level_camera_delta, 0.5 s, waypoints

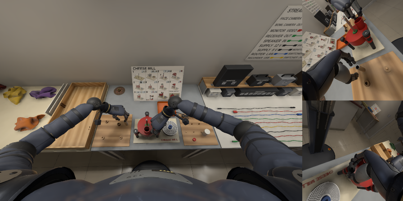R 46 634 228, 0 100 0, -81 0 -59, 22, tips 15 29 124, 24 65 125, 6 67 125, -10 40 60, -21 39 54. L -202 662 319, 0 100 0, -98 0 -18, 29, tips 15 -24 124, 24 -69 125, 7 -69 125, -10 -40 66, -21 -39 60. Base. Head 0 54. Camera 1625, 0 81 58, 100 0 0

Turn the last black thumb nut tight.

R499501499500624500485t502514496i499492498m500492498r500501497l500501498 L500500500500500500501t500500500i500500500m500500500r500500501l501500500 B500500500
